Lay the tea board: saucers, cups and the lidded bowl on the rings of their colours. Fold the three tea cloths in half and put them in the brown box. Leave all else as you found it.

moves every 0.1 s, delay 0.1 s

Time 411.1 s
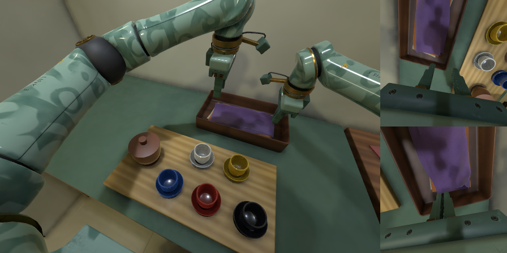C548 R574590344505599512538487592004e598539268 L523565350503600508462509408039e455531327 E522547

R494522506
R496521503
R498518501
R499514500
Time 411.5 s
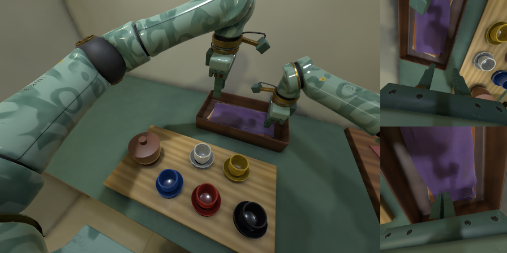C548 R572599346505599513538486592004e594544271 L523565349503600508462509408039e455531327 E522547

R499510499
R499505499
hold
hold
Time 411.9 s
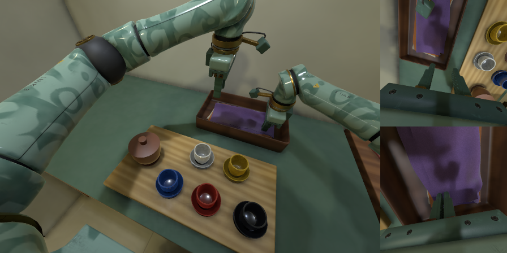C548 R572603346505599513538486592004e594547271 L523565350503600508462509408039e455531327 E522547

hold
hold
R500500500
hold
hold
R500500499
R500501499
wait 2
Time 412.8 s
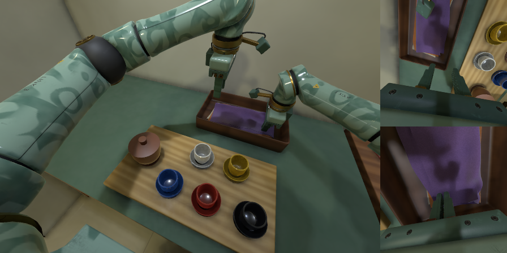C548 R572604346505599513538486592004e594547271 L523565350503600508462509408039e455531327 E522547

R499501499
hold
R500501500
hold
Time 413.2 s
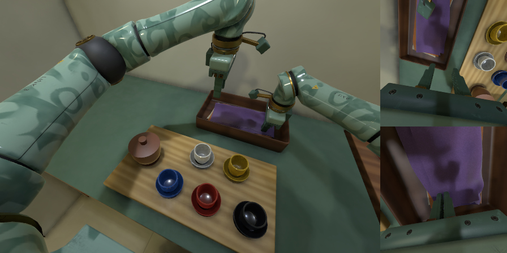C548 R572604346505599513538486592004e594547271 L523565350503600508462509408039e455531327 E522547

R500501499
hold
R500501499
R500499500
hold
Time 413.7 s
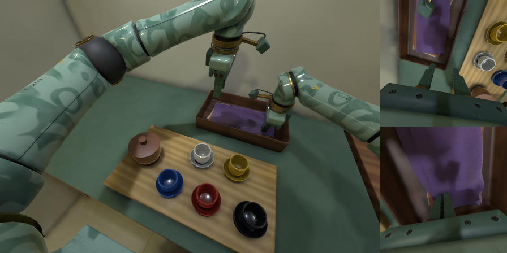C548 R572605346505599513538486592004e594547271 L523565350503600508462509408039e455531327 E522547

hold
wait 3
R499500499
R499500498
R500499497
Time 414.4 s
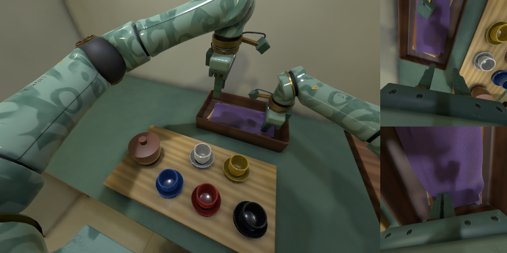C548 R572605346505599513538486592004e594547271 L523565350503600508462509408039e455531327 E522547

R500499496
R499499496
R499500496
R499500496
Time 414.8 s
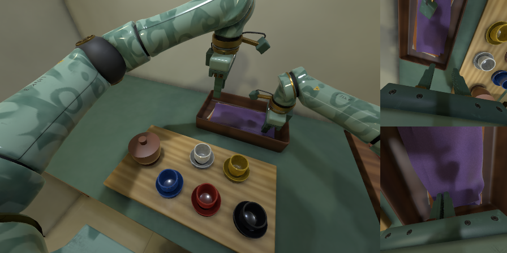C548 R572604345505599513538486592004e595547270 L523565350503600508462509408039e455531327 E522547

R499500496
R499500496
R499499496
R499499496
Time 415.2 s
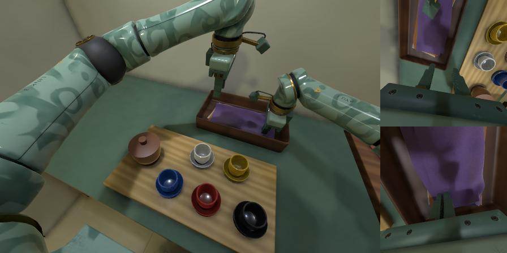C548 R572605343505599513538486592004e596548269 L523565350503600508462509408039e455531327 E522547

R499499497
R499500498
hold
hold
hold
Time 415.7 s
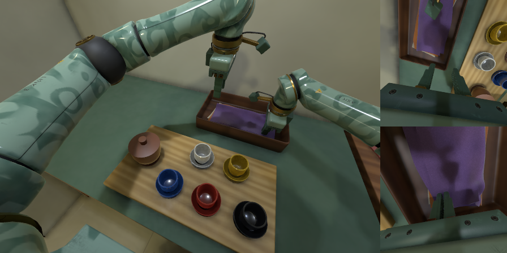C548 R571604343505599513538486592004e597548269 L523565350503600508462509408039e455531327 E522547

R500494499
R500488499
R500485501
R501485502
R502486505501500500500
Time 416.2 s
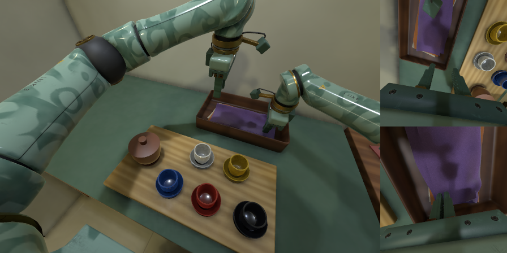C548 R571601343505599513538486592004e597545269 L523565350503600508462509408039e455531327 E522547

R503488507502500499500
R504489509503500499500
R504490511
R505490512502500499500
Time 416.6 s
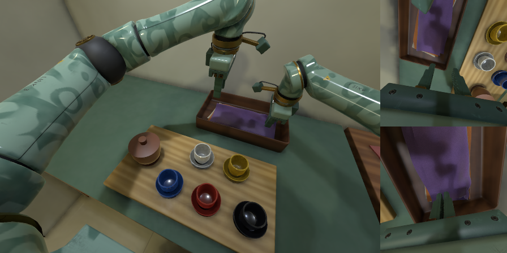C548 R573596345506599515537483591004e596543270 L523565350503600508462509408039e455531327 E522547

R505490511503500499500
R505493511503500499500
R506497510502500499500
R506502510
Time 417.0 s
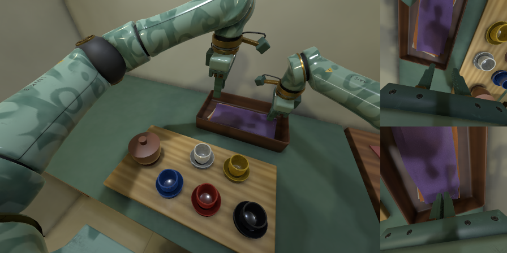C548 R575593350507598518537480591004e594541271 L523565350503600508462509408039e455531327 E522547

R507505509
R507508507
R508510505
R508511504
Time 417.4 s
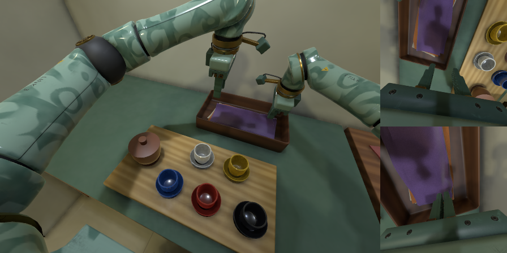C548 R578595354508598519537480591004e590542273 L523565349503600508462509408039e455531327 E522547

R508511504
R508511503
R508511503
R507510502
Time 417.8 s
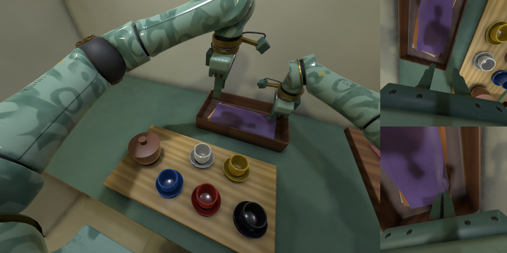C548 R581599356507598519537480591004e588544274 L523565349503600508462509408039e455531327 E522547

R505508502
R503504500
hold
hold
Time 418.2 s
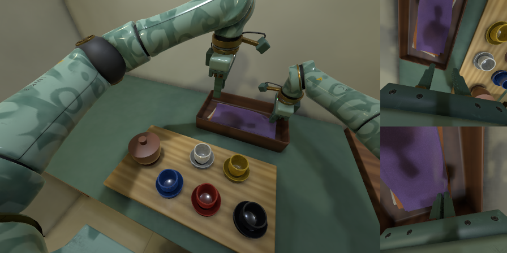C548 R583603357507598519537480591004e587546275 L523565350503600508462509408039e455531327 E522547

hold
R500490499 L498498499500500500508
R499479498 L496497500500500500519
R498468497 L494496500
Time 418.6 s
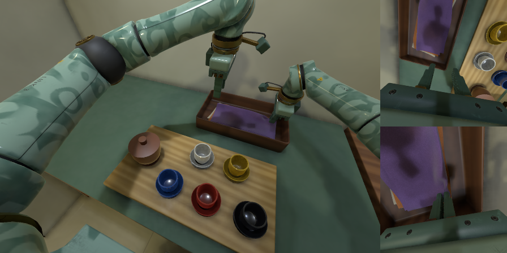C548 R583602357508598519537479591004e587545274 L523565349503600508462508408039e454531327 E522547

R497462495500500500512 L494496499500500500513
R496459490 L493495499
R494460483498500501527 L493495500500500500511
R490464475497500501500 L494495500
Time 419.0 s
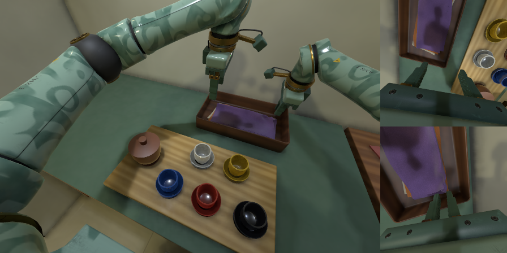C548 R582587355508598519537479590016e592537273 L521564350503600508462508408071e452530327 E522547

R488467470496500502526 L494495500500500500509
R487469467496500502500 L494496499
R487470466496500502520 L494496499500500500508
R487473468496499501500 L495496499
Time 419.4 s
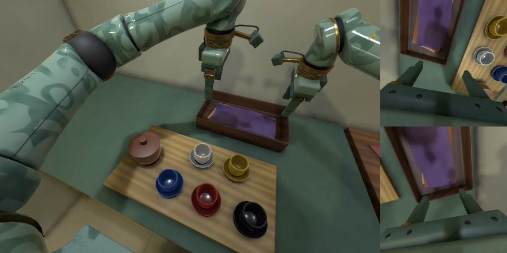C548 R578573343506599516538483591069e600529267 L518562350503600508462509408091e450529327 E522547

R489476472496499501513 L496496500500500500506
R491480477496500502500 L496497500
R492483480496500502508 L496498500500500500505
R493486484 L497498500
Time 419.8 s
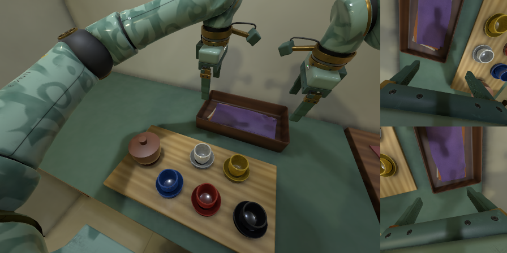C548 R574564332505599511537488592102e604523262 L516561350503600508462508408105e448528327 E522547

R495490488 L497497499
R498495493
hold
R499499500 L500500500
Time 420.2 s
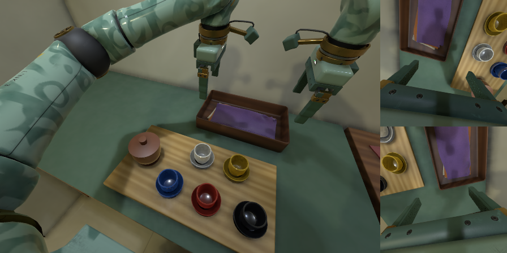C548 R572560327504600509537490592110e606520261 L515560350503600508462509408110e447527328 E522547

R499499500
hold
hold
hold
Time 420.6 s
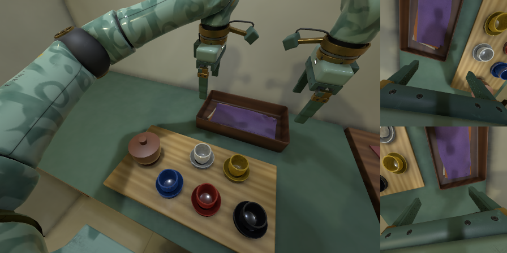C548 R572559327504600509537490592110e605520261 L515560350503600508462508408110e447528327 E522547

hold
hold
hold
hold
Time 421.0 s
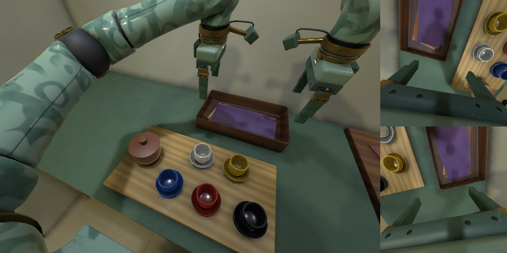C548 R572559327504600509537490592110e605520261 L515560350503600508462508408110e447528327 E522547

hold
hold
hold
hold
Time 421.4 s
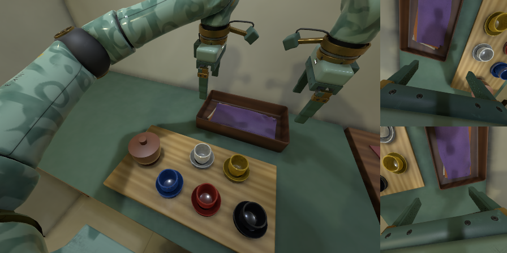C548 R572559327504600509537490592110e605520261 L515560350503600508462508408110e447528327 E522547

done
